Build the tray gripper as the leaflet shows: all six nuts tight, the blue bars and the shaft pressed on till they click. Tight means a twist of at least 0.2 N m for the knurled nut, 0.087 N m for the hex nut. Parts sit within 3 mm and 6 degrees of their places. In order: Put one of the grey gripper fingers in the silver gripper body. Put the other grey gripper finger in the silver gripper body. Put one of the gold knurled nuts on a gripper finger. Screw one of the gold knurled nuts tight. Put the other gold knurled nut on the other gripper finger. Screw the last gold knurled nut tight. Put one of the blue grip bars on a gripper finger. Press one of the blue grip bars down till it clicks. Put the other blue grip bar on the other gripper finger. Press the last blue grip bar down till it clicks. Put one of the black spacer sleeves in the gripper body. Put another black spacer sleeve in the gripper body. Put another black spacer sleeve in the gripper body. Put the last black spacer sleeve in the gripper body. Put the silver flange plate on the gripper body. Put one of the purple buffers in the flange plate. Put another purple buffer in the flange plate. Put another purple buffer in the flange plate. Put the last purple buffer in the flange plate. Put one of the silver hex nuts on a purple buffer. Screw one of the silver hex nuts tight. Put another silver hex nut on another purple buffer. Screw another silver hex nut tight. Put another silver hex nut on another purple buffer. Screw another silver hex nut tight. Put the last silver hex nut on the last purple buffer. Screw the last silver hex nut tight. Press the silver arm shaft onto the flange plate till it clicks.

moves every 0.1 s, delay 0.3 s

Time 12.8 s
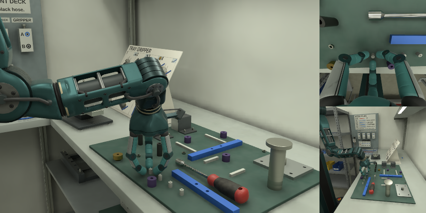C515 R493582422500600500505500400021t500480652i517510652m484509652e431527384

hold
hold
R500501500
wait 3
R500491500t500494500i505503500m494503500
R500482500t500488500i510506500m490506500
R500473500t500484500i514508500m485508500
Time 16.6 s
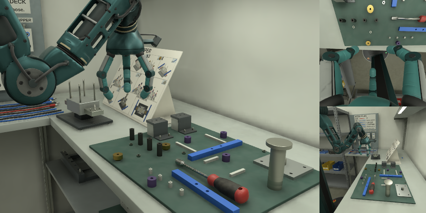C515 R477539442501600500510500401077t500453652i540523652m459524652e436524398

R499500500 B500500588
B500500588
B500500586
B500500585
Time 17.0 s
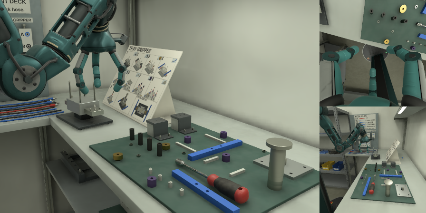C515 R456539459501600500534500406077t500453652i540523652m459524652e428524406

B500500583
B500500579
B500500575
B500500570
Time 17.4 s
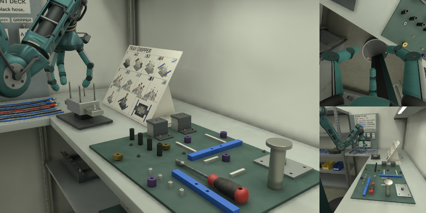C515 R432539471501600500556500417077t500453652i540523652m459524652e417524412

B500500565
B500500559
R501499500 B500500552
B500500545
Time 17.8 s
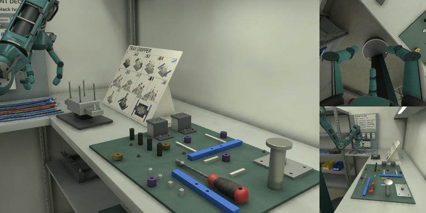C515 R409539475501600500572500431077t500453652i540523652m459524652e407524415

B500500537
B500500529
B500500521
R501500500 B500500513
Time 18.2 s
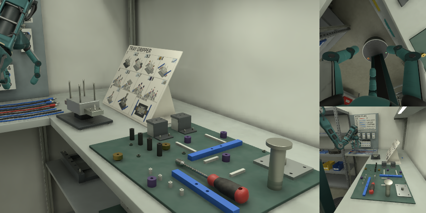C515 R393539476501600500582500442077t500453652i540523652m459524652e399524416

B501500505
B507500500
B517500499
R500501502 B529500499
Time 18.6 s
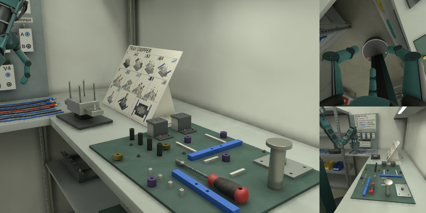C515 R387539475501600500585500447077t500453652i540523652m459524652e396524416

B539500500
B548500500
B556500500
B562500500
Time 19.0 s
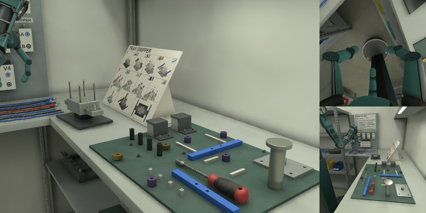C515 R385538482500600501585500447077t500453652i540523652m459524652e394524422

B567500501
B570500501
B570500501
B570500500
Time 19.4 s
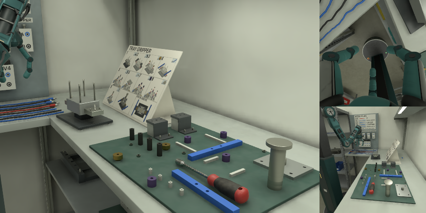C515 R377538505500600501585500447077t500453652i540523652m459524652e387524443

B567500500
B562500500
B555500501
B548500501
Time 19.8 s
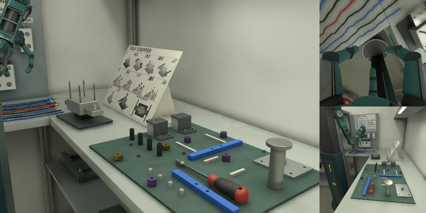C515 R368539533501600500585500447077t500453652i540523652m459524652e377524470

B539500500
B529500500
B518500500
B507500499
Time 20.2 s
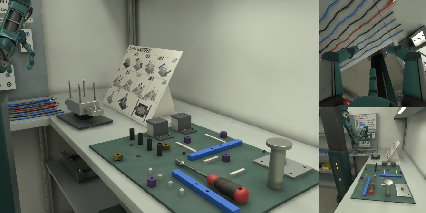C515 R360539555501600500585500447077t500453652i540523652m459524652e370524493

B501500494
B499500486
B500500476
B500500466
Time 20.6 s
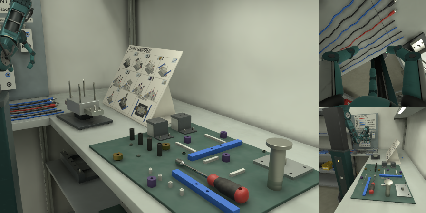C515 R358539561501600500585499447077t500453652i540523652m459524652e367524501

B500500457
B500500449
R501500499 B500500441
B500500434
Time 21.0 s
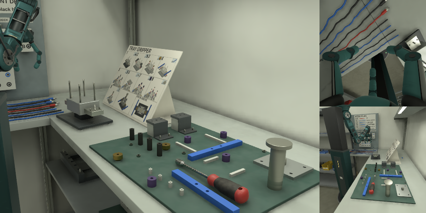C515 R367539561501600500580500441077t500453652i540523652m459524652e370524501

R501500499 B500500428
R501500500 B500500423
R501500501500501500500 B500500420
B500500417
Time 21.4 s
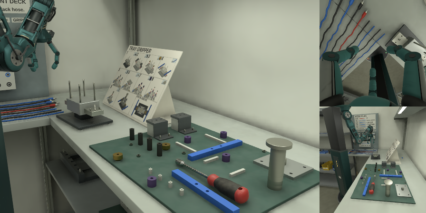C515 R386539559501600500569500428077t500453652i540523652m459524652e378524500

B500500415
B500500414
B500500414
B500500416
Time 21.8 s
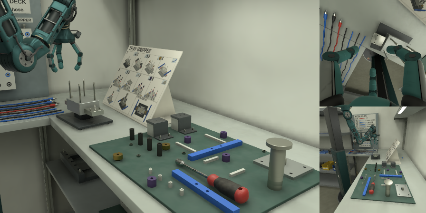C515 R411539553501600500550500413077t500453652i540523652m459524652e389524497

B500500419
B500500424
B500500429
B500500435
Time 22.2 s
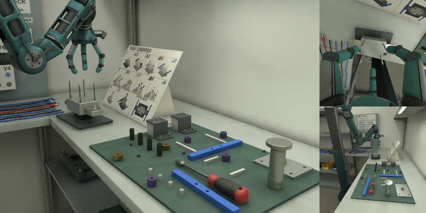C515 R434539540501600500527500404077t500453652i540523652m459524652e399524491

R499500500 B500500442
B500500450
B500500458
B500500467
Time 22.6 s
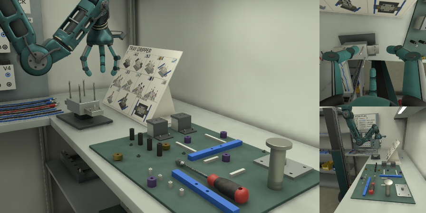C515 R451539525501600500507500400077t500453652i540523652m459524652e407524484

B500500477
R499500501 B500500487
R499500501500499500500
hold
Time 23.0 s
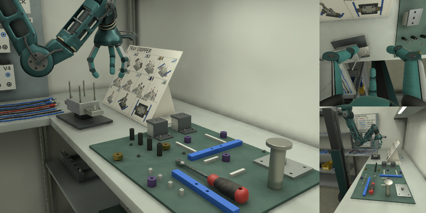C515 R458539515501600500496500400077t500453652i540523652m459524652e410524479

hold
R499501498501494498500 B500500500
R499502495502489496500
R498503493504486493500
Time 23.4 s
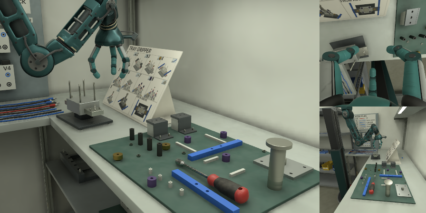C515 R459539514501600500495500400077t500453652i540523652m459524652e411524478

R498503494505485490500
R498504494504485488500
R498504493504486487500
R498504493503486487500
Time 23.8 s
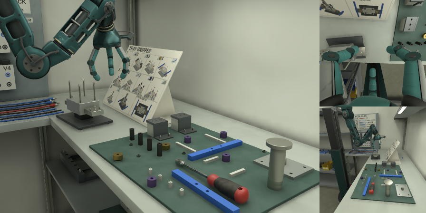C515 R459540512508600504511504401077t500453652i540523652m459524652e409525476

R498504493502486487500
R499505493501486487500
R500505493501487486500
R500504494500487486500
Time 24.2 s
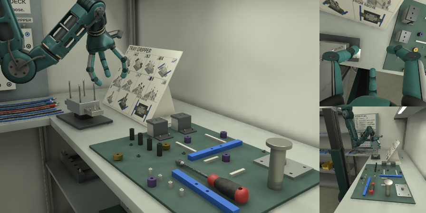C515 R458541510524596513532504405077t500453652i540523652m459524652e401527472

R500503494499487486500
R500504494497487486500
R501504494496488486500
R502503494495488486500
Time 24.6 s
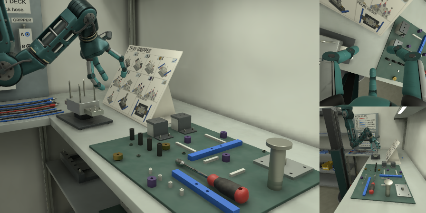C515 R459543507540590520550497413077t500453652i540523652m459524652e393529469

R502503495495488486500
R501503495494487486500
R500502495494487487500
R500502496493487488500
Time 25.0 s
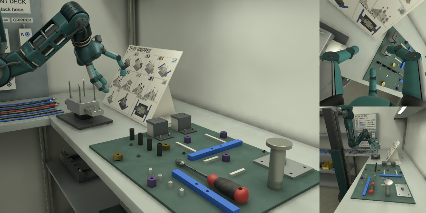C515 R459544505553581523562481424077t500453652i540523652m459524652e386529467

R500503496492487488500
R500503496491487488500
R501503496490488488500
R501504497489488489500
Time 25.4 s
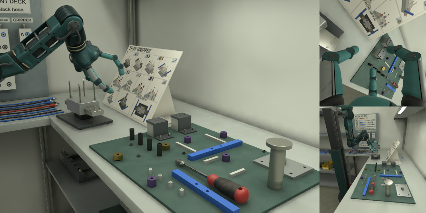C515 R460545503563573527570462440077t500453652i540523652m459524652e380529466

R501504497489488490500
R501504496489488491500
R501504496488488491500
R502504496487488492500
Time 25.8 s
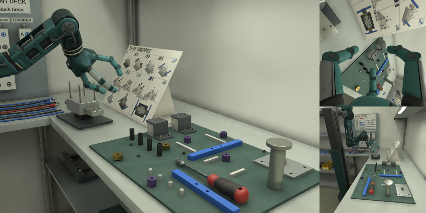C515 R460546502570566529571443460077t500453652i540523652m459524652e376529465

R502504496486489492500
R503504496486489493500
R502504497486489493500
R503503497486489494500
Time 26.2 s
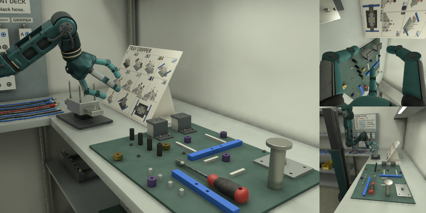C515 R461547500572562530568429483077t500453652i540523652m459524652e375529464

R503503496486489494500
R503503496485489494500
R503504496485488495500
R503503497485488496500
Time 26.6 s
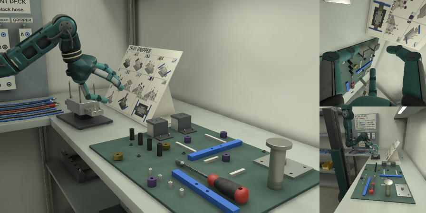C515 R462549499573561530562422509077t500453652i540523652m459524652e375529464

R504503496485489496500
R504503497485489497500
R504504497485489497500
R505503497485488498500
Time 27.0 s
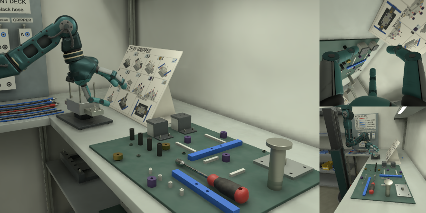C515 R463550497572563529552423536077t500453652i540523652m459524652e376529463

R506503497485488498500
R506503497485488499500
R506504498485488500500
R507504498485488502500
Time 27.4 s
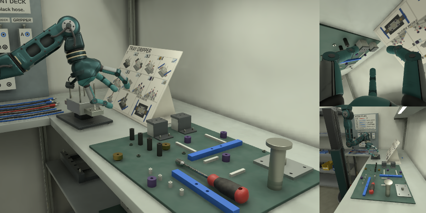C515 R465552496570566527541432560077t500453652i540523652m459524652e378529464

R509504499485488502500
R510504499486488503500
R510504499486488504500
R510504499486487506500
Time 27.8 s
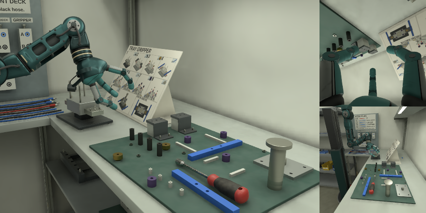C515 R468554494564572524529447580077t500453652i540523652m459524652e382529466

R511505499487487507500
R513505499488488508500
R514504500488488508500
R514503500488488509500
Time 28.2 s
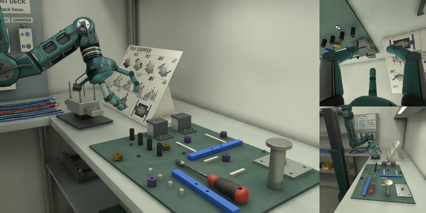C515 R472556494555581520516466593077t500453652i540523652m459524652e388529469

R513502499489488510500
R513501498490488511500
R514501497490488511500
R515500498491488511500
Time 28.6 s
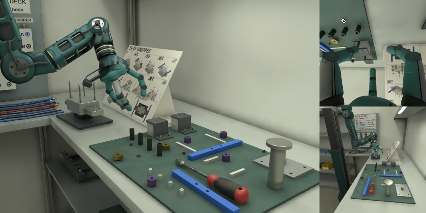C515 R477558494541590514502484599077t500453652i540523652m459524652e398528474

R515499498492488512500
R515499498493488513500
R516499498494487513500
R517499498495486512500
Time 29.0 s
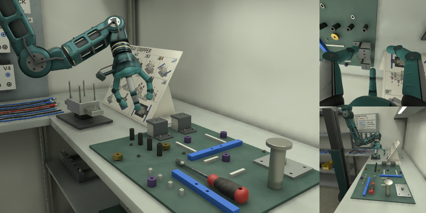C515 R482558492523597507486496599077t500453652i540523652m459524652e409524479

R519499498496485510500
R521501499497483506500
R522503499499482502500
R520503499500484500500
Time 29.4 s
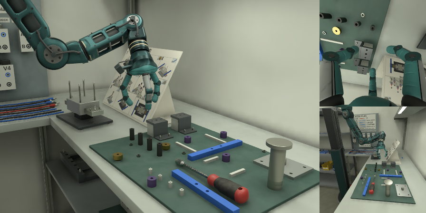C515 R489558491504600502468500595077t500453652i540523652m459524652e421519482

R517502499500487499500
R510501500500492499500
hold
hold
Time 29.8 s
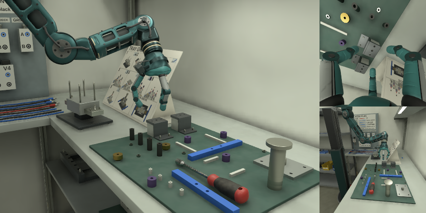C515 R497559491499600500446500584077t500453652i540523652m459524652e427515483

R499500501500500499500
hold
R500500500
hold
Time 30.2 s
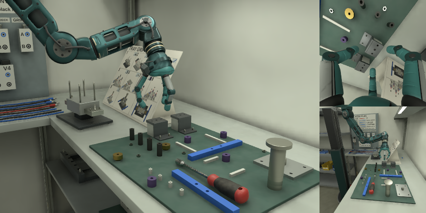C515 R499559491500600500442500582077t500453652i540523652m459524652e428515483

R500501499500501500500
R500501499
hold
hold
hold
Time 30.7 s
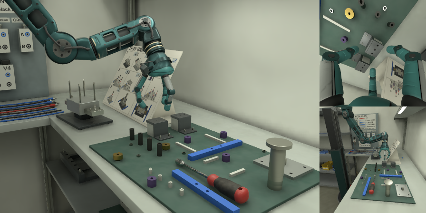C515 R499560491501600500443500582077t500453652i540523652m459524652e428515483

R500509500
R500519500500501501500
R499527500
R500527500
R500523500
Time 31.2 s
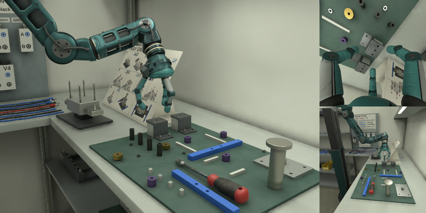C515 R499562490500600500443500582077t500453652i540523652m459524652e428515483

R500516500
hold
hold
R500500500
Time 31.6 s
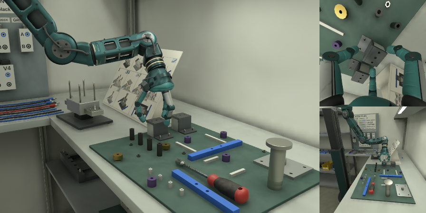C515 R499572490499600500444500583077t500453652i540523652m459524652e427515483

hold
Rt500503500i498499500m502499500
Rt500505500i496498500m504498500
hold
Rt500505500i496498500m504498500
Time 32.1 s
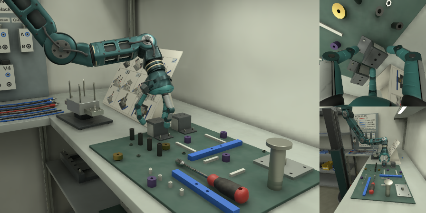C515 R499573490500600500444500583077t500453652i540523652m459524652e427515482

Rt500505500i496498500m504498500
Rt500505500i496498500m504498500
Rt500505500i496498500m504498500
Rt500505500i496498500m504498500
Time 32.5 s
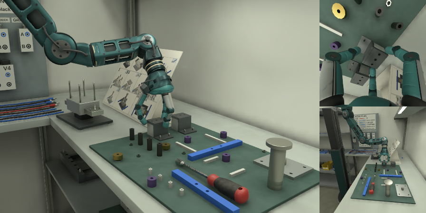C515 R499573490500600500444500583068t500459652i537521652m463521652e427515482

Rt500505500i501500500m501500500
Rt500505500
Rt500505500
Rt500505500
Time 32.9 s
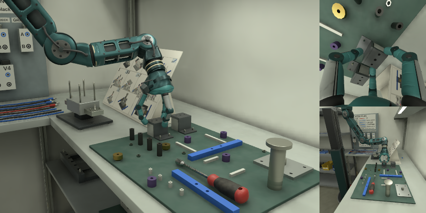C515 R499573490500600500444500583059t500465652i534520653m466520653e427515482

Rt500505500
Rt500505500
Rt500505500
Rt500501500i499499500m502499500
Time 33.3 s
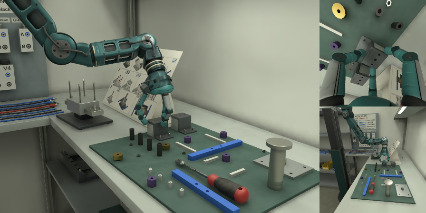C515 R499573490500600500444500583056t500471652i535520652m466520653e427515482

Rt500505498i491495498m509495498
Rt500510495i483490495m517490495
Rt500514494i480488493m520488493
hold
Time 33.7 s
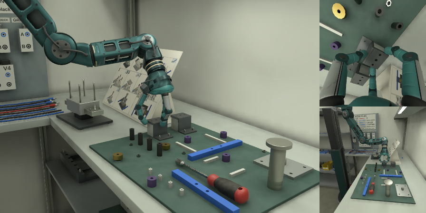C515 R499573490500600500444500583052t500475652i535520652m467519653e427515482

Rt500511495m519489493
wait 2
R500492500
R500483500
R500471500
